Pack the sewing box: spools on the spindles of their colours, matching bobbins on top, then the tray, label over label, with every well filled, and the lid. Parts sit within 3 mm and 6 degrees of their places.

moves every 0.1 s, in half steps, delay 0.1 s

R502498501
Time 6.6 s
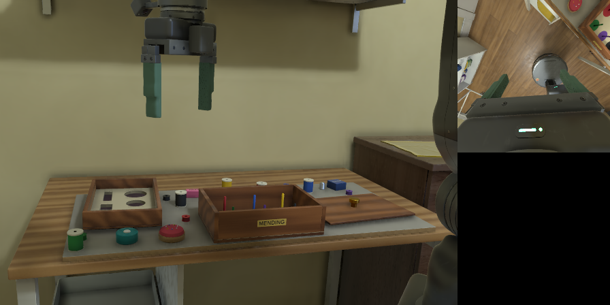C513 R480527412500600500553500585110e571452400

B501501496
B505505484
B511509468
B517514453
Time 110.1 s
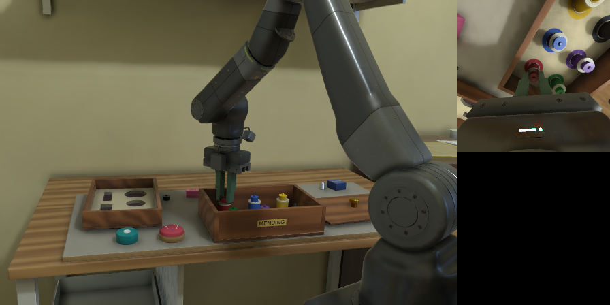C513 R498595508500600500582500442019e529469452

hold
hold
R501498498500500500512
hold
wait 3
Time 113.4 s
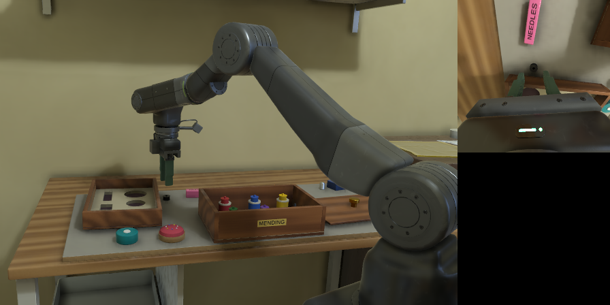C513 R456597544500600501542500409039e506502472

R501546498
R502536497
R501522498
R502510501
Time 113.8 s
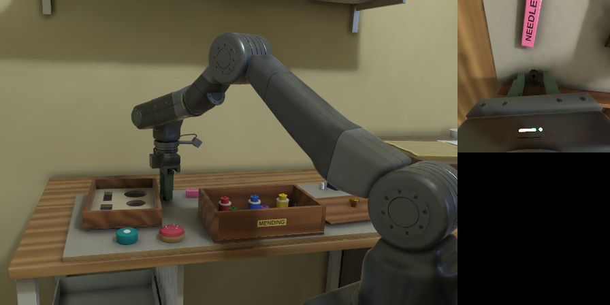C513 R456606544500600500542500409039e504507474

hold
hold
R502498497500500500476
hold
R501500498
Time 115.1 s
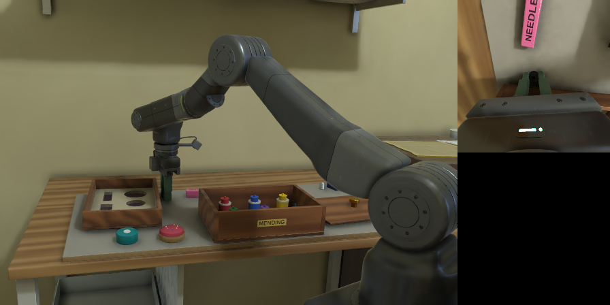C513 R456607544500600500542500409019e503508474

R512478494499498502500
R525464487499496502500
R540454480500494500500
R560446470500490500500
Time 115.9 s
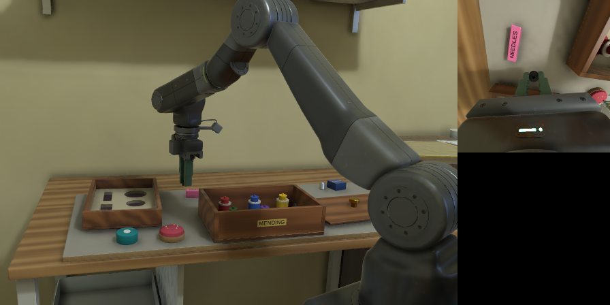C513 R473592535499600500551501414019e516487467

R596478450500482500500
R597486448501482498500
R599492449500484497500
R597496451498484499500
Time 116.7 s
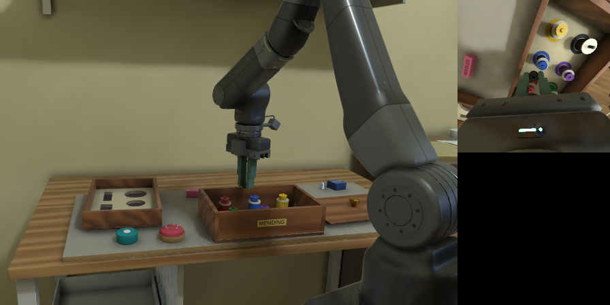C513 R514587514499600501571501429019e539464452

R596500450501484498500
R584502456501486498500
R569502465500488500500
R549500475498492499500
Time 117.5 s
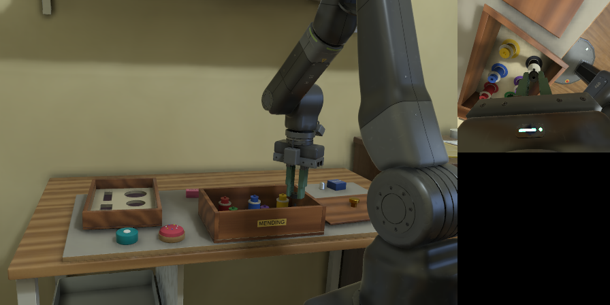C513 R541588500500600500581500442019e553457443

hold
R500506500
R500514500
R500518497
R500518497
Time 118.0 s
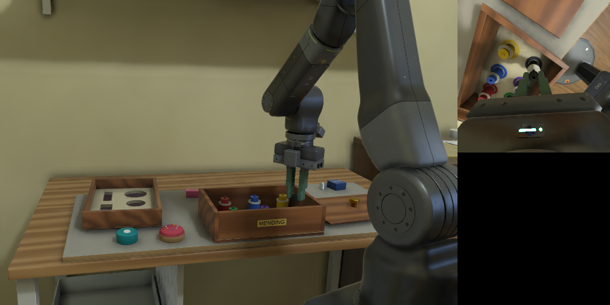C513 R541589501500600500581500442019e552458445

R501520498
R500522500
R501518498
R501510498
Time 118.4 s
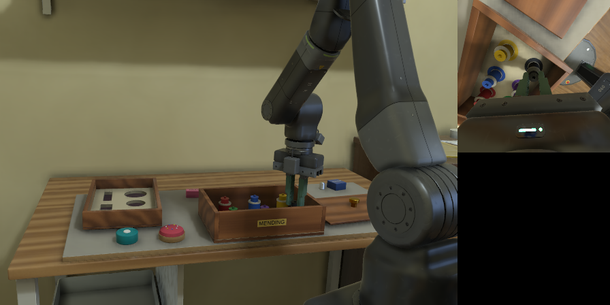C513 R541594501500600500581500442019e550460448

hold
hold
R500500497500500500512
hold
hold
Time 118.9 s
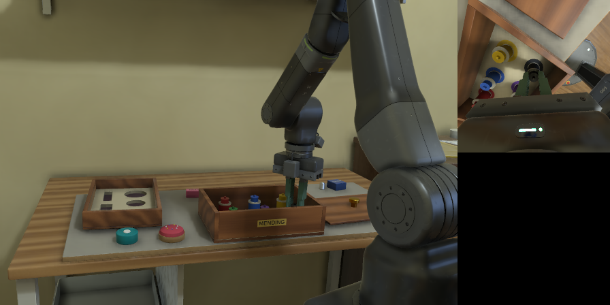C513 R541595501500600500581500442019e550460449

hold
R500498500
hold
hold
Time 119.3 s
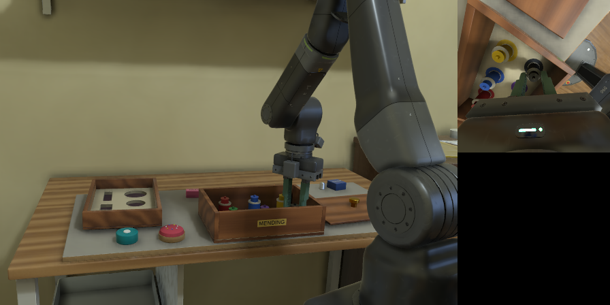C513 R541595500500600500581500442031e550460449

hold
R501488498
R500474497
R493458500502498501500
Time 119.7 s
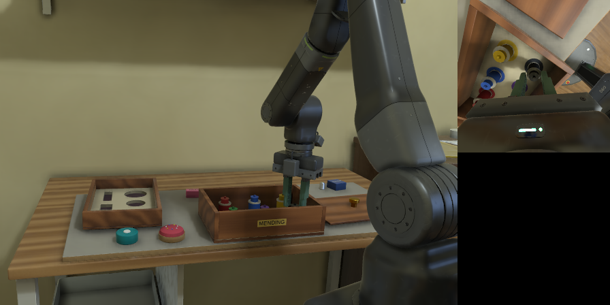C513 R541594501500600500581500442031e550460448

R482450504500494500497
R462450511500488500500
R441458515500484500500
R417474520500478500500
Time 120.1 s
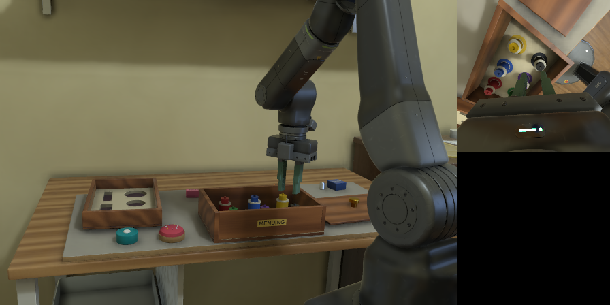C513 R535584502500600500585500447028e552457442

R403490525500474500500
R394502527500472500500
R393504529500470500500
R393506529500470500500
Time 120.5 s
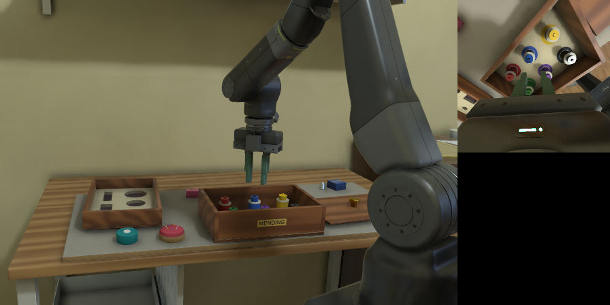C513 R514582508501600500593499464028e544460445

R394506527500470503500
R392508526500470503500
R394508527502470501500
R394510527500472500500
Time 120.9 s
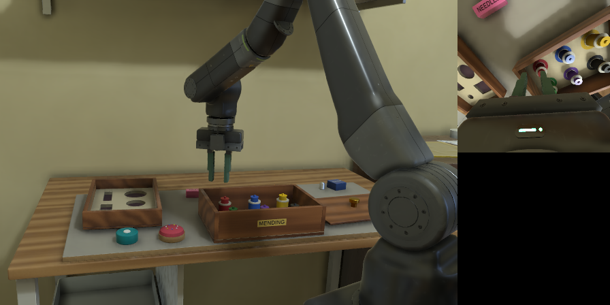C513 R491584514500600500599500486028e531467451

R394512527500472500500
R395516529500470503500
R398518528500472503500
R410516522502476501500
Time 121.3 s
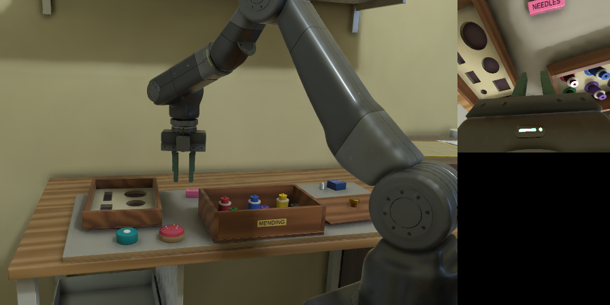C513 R468587521500600500600500507028e517478456

R425514519502480501500
R450510513500486503500
R471506508499490502500
R488502503
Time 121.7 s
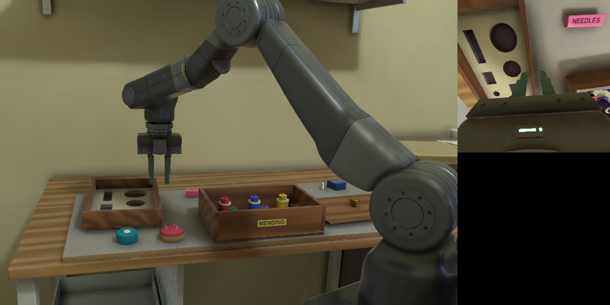C513 R454590524500600500598500520028e507489460

hold
R503498500
hold
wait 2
R502514501
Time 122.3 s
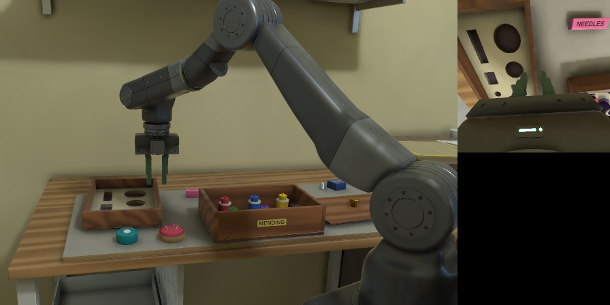C513 R453590525500600500598500522028e506491461

R502532501
R503544500
R501542498
R501536498
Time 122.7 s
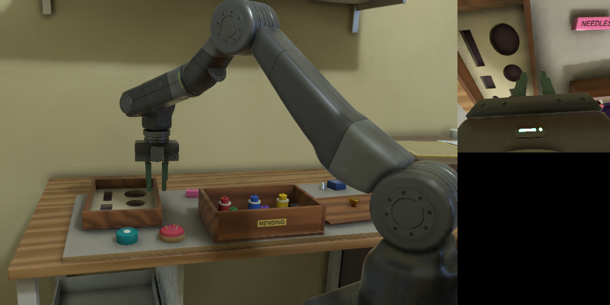C513 R452596525500600500598500522028e505493462

R503524500502500501472
R503510500
R503502500
R501500498
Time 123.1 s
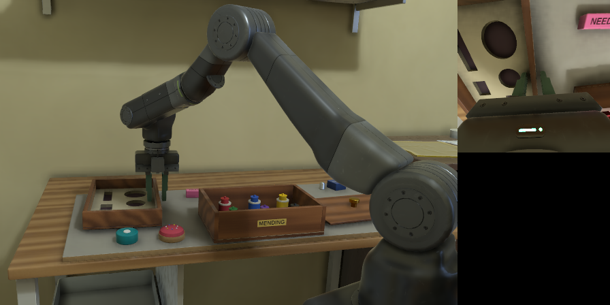C513 R453602525500600500598500522017e503495463

hold
R501500498500500500500
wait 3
R504490498500498500500
R508476499500496500500
R516454499500488500500
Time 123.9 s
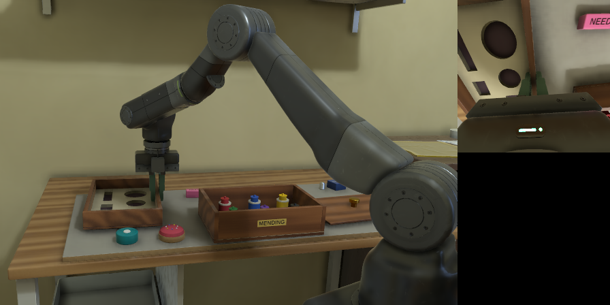C513 R453601525501600500597499523010e503495463

R523436500500482503500
R536424499500476503500
R543426500500470503500
R547440501502466501500
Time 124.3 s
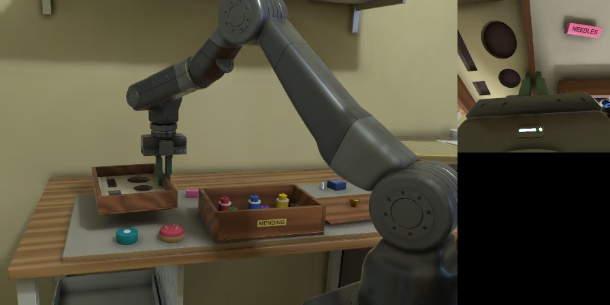C513 R458588525501600501593499537010e508488460

R550460500500464500500
R551476499500464500500
R553486500502464501500
R551492499502464501500
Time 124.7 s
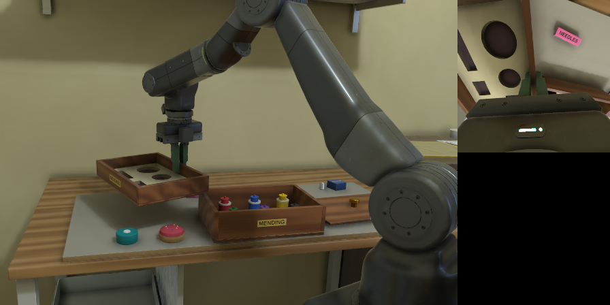C513 R469581525501600502579498561010e516480458

R551492499500462500500
R551492499500462500500
R551492499499464502500
R551494499499464502500
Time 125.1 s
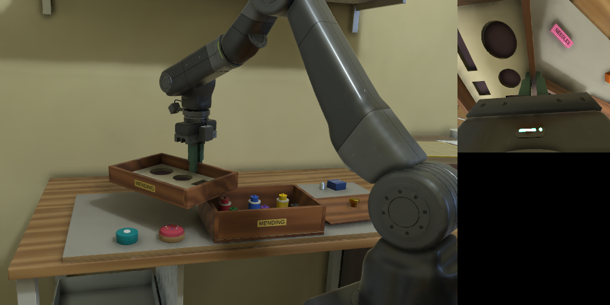C513 R479580525501600503558497581010e522475456

R551494499500464500500
R551494499501462498500
R551492499500462500500
R552494497498464499500
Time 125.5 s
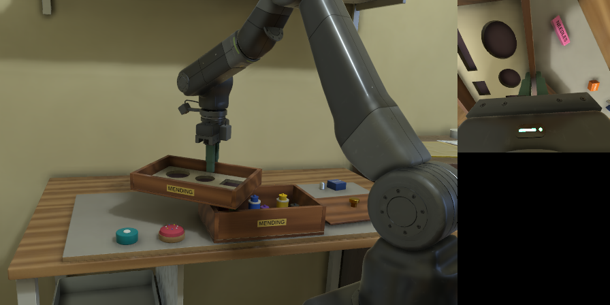C513 R490580525501600505533495594010e528471455

R551492499498464499500
R551494499500464497500
R551494499501464498500
R551494499498464499500
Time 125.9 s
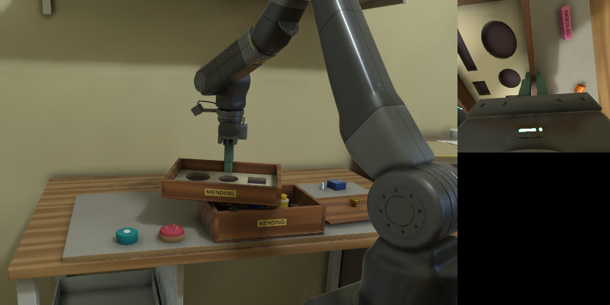C513 R501579525501600506506494600010e534468454

R550494497498464499500
R544494498500468497500
R535494497500474497500
R527496498498482499500
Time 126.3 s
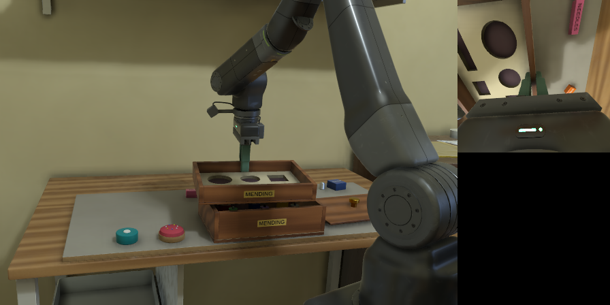C513 R511579525501600507481494598010e539465453

R517496498498488499500
hold
R502496497
hold
R501496498497500500500
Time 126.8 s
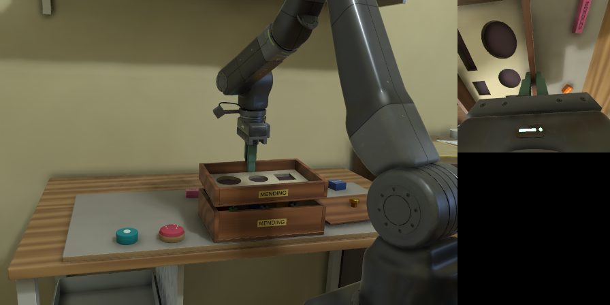C513 R513578525501600507473494596010e541464452

hold
hold
R504502498497500498500
R504508498
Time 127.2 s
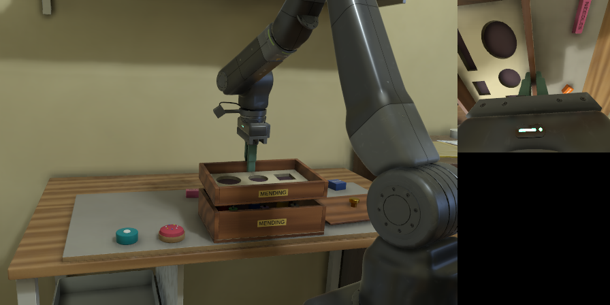C513 R513578525500600506473494596010e541464452

R503512500
R501510498
R500506497
R498502496
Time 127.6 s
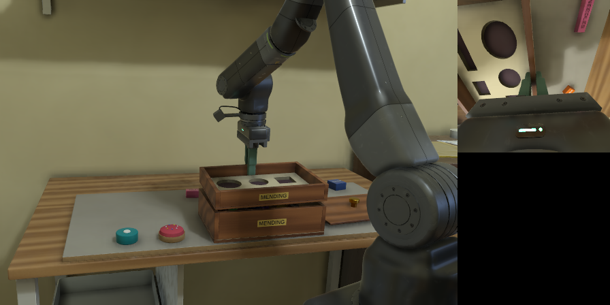C513 R514581525501600506473495596010e540465454

R498502496498500503500
R500504497
R504504495496500502500
R505504494494500501500
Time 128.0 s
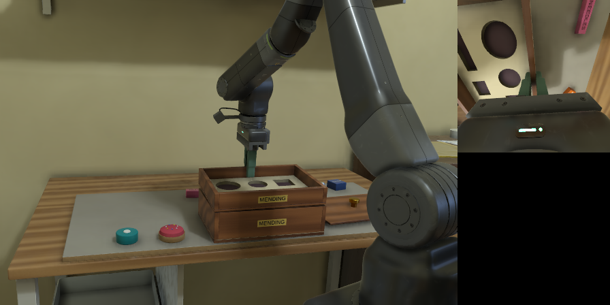C513 R513582525499600505473495596010e540466455

R504506495493500500500
R501508498492500497500
R500508500492500497500
R500506500494500498500
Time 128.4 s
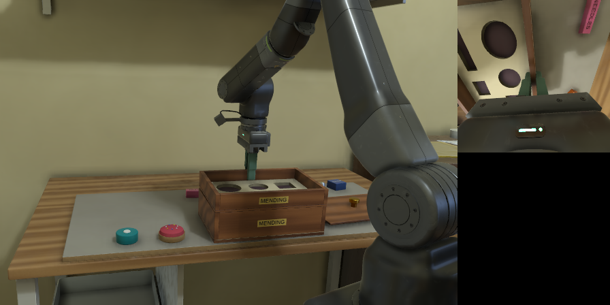C513 R514584525500600501473499596010e539467457

hold
hold
R501502498500500500510
hold
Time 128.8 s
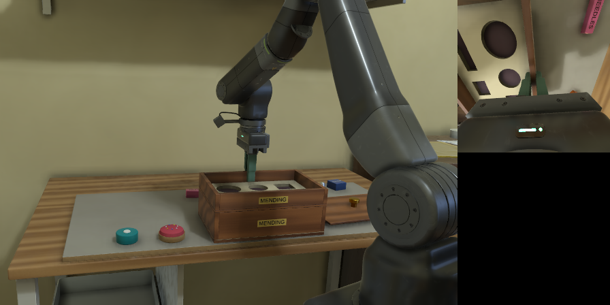C513 R514585525500600500473500596010e539468458

hold
hold
hold
hold
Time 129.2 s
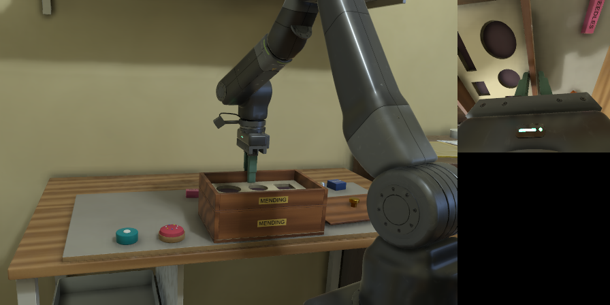C513 R514586525500600499473501596020e538468458

R500486497
R500472497
R498454496
R494442491500502500540
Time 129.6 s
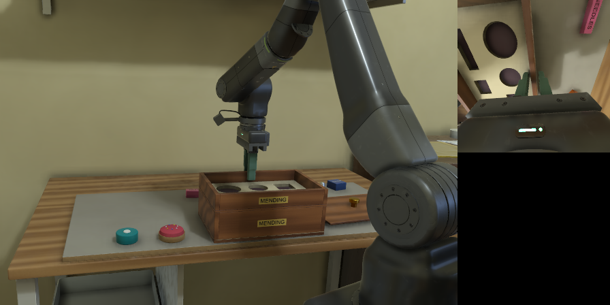C513 R514583525500600499473501596020e539467457

R483438480500504500540
R470446467500508500540
R453466449500512500540
R440484434500516500533
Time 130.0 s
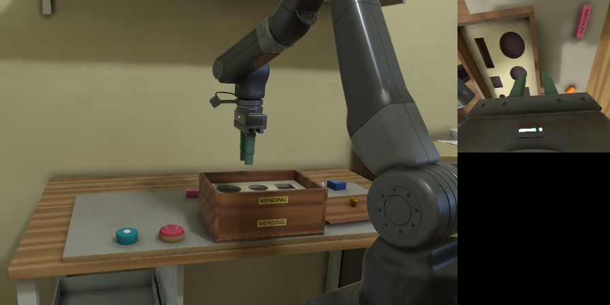C513 R510571521500600500476501597045e541463450

R430498424500518500500
R424504422500520500500
R425512420500520500500
R426516422500518500500
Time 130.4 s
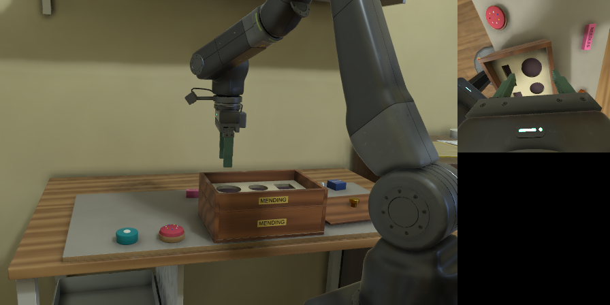C513 R495570506501600500489500599078e537461441

R433528426499516502500
R438542433500516503500
R445558441500516503500
R449568444500514500500
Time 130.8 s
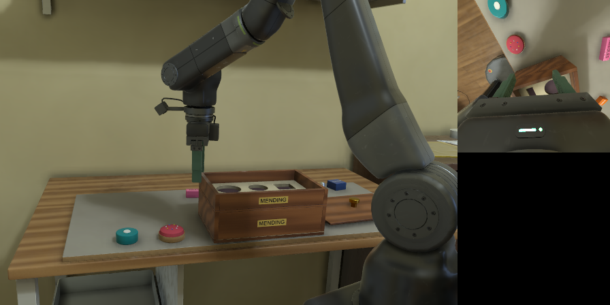C513 R480576491500600500502500600078e530462436

R457568455500510500500
R465558463499508502500
R479542474499506502500
R489526484
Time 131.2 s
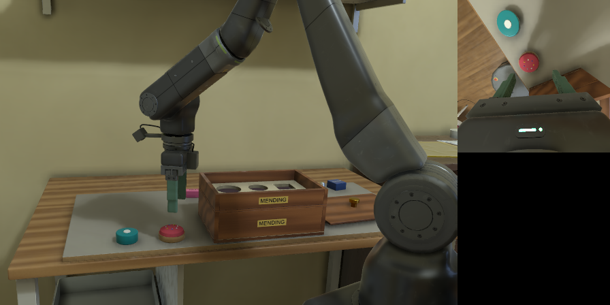C513 R470590481500600500510500599078e519467436

R496510492
hold
hold
hold
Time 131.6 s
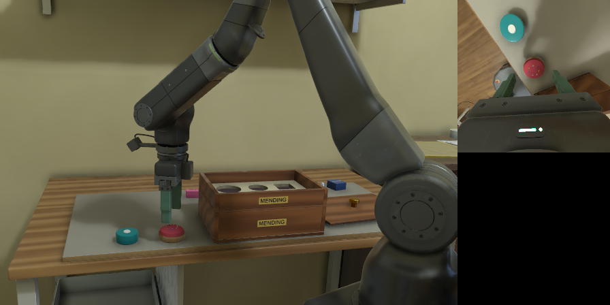C513 R468594479500600500512500599078e517469436

hold
hold
R503498500
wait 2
R503514500
R503530500
R503542500
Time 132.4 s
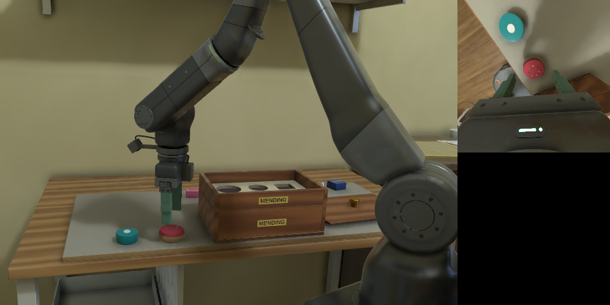C513 R469596479500600500512500599078e516469436

R503540500
R503532500
R503522500
hold
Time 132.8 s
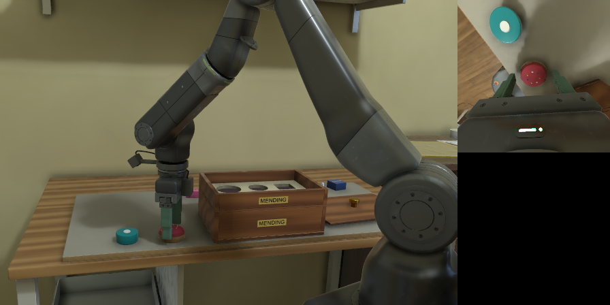C513 R469604479500600500512500599078e512473439

hold
hold
R501500498500502500476
hold
hold
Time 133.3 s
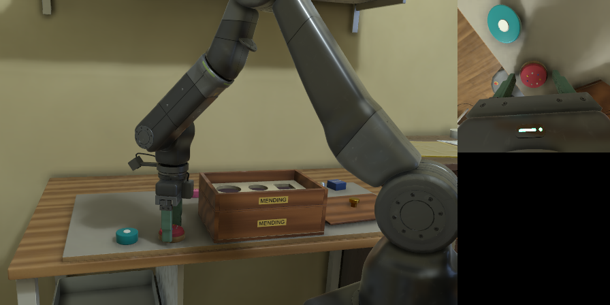C513 R469605479500600500512500599078e511474439

R503498500
hold
hold
hold
R503498500502500501494
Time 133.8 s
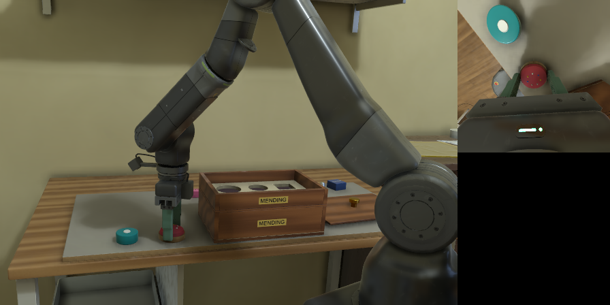C513 R469605479500600500512500599059e511474439

hold
hold
R503488500500500500490
R504474501
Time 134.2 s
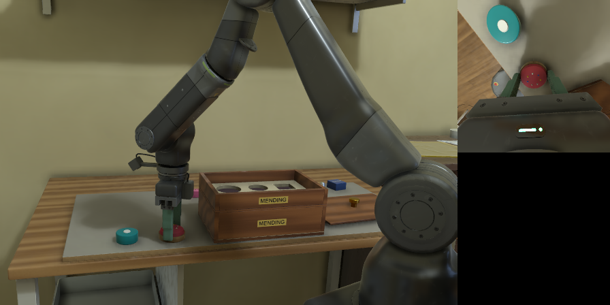C513 R469605479500600500512500599058e511474439

R506452502
R509432504498502499500
R511412508498504499500
R516404515498506499500
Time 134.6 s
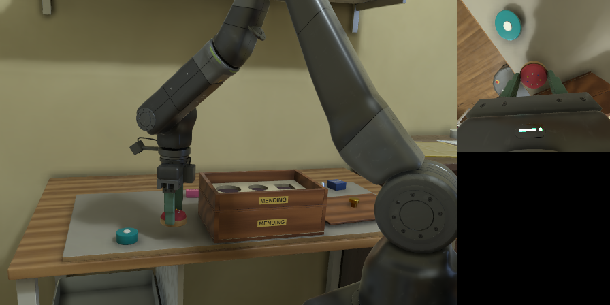C513 R470594480500600500513500599058e516470437

R530412523500510497500
R542428534500514497500
R555450547498518496500
R568470559496524495500
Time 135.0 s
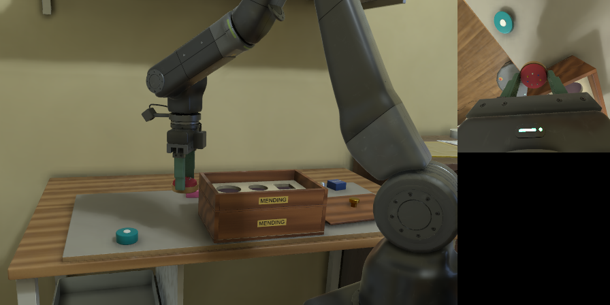C513 R476577486502600499522500598058e527463434

R578486566498528493500
R581494569500528493500
R571500562500524493500
R560504550499520494500
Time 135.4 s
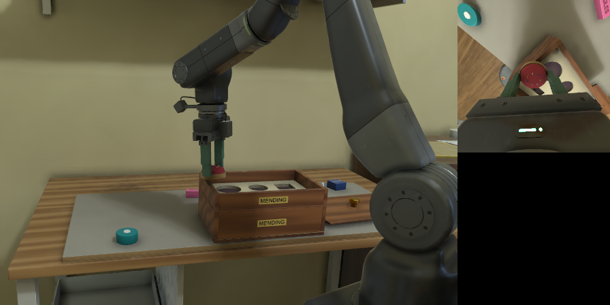C513 R492574500506600497540501592058e533462440

R543506535500516497500
R529504522500510497500
R513500510
hold
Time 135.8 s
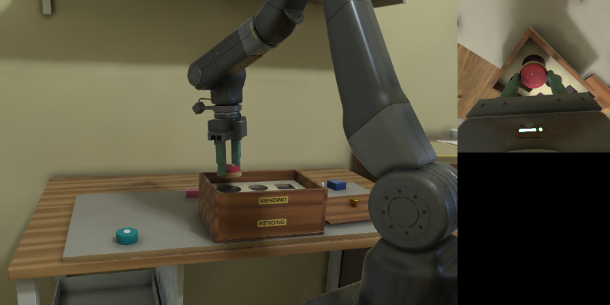C513 R500575507508600495549500587058e535463445

hold
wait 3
R500500497
hold
hold
